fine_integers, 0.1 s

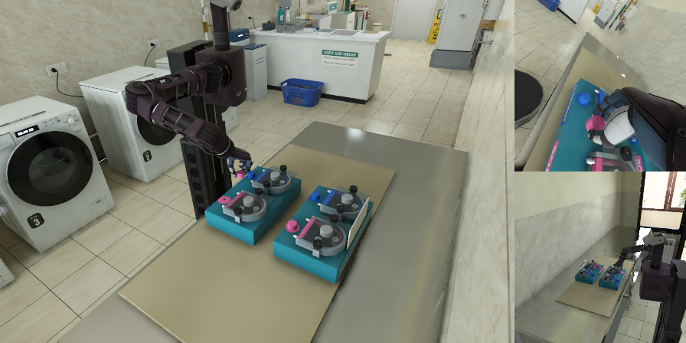R 300 -405 133, 0 0 -100, 50 86 1, 21, tips 13 22 104, 20 55 105, 5 55 105, -9 36 47, -18 35 42. Base. Camera 718 -1154 691, -36 76 -55, 92 40 -5
29989,-40471,13328,8193,30291,81,2081,1293,2177,10429,2044,5490,10513,463,5545,10470,-891,3569,4698,-1831,3486,4246,0,0,0

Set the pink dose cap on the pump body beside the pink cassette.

28216,-46365,13168,9822,29809,24,628,1395,3669,10025,1931,4855,10328,453,4899,10209,-910,3588,4675,-1797,3486,4241,-2,-4,-3
